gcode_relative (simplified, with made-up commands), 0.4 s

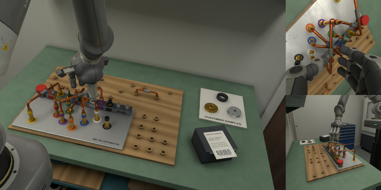R 526 12 164, 25 28 -93, 63 68 38, 23, tips 0 -24 176, 30 22 178, 0 22 178, -30 22 178. Base. Camera -120 -318 758, 75 13 -65, 25 -96 9

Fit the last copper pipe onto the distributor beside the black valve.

G91 G1 X51.8 Y-51.0 Z3.1 A-5.5 B4.8 C-11.6 S21.6
